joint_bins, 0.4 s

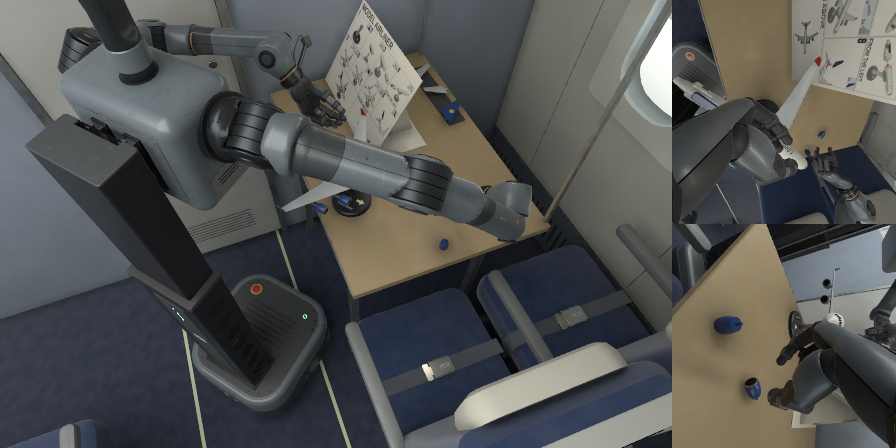R joints 28 83 -85 58 -10 75 -16, 408 -500 925, 51 31 -80, -54 84 -1, 21, tips 17 21 124, 26 72 125, 6 44 75, -13 40 66. L joints 52 37 -63 104 -102 50 -29, 411 -171 1107, -4 -99 -16, -7 -16 98, 20, tips 17 -29 124, 25 -65 125, 6 -64 125, -13 -40 66. Torso joints 815. Base. Camera -320 -660 1939, 44 33 -84, 52 -85 -6

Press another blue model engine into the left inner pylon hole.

107 128 138 142 175 105 161 54 128 128 128 128 128 128 128 128 128 128 128 128 112 126 118 110 127 112 103 51 128 128 128 128 128 128 128 128 128 128 128 128 128 128 128 128
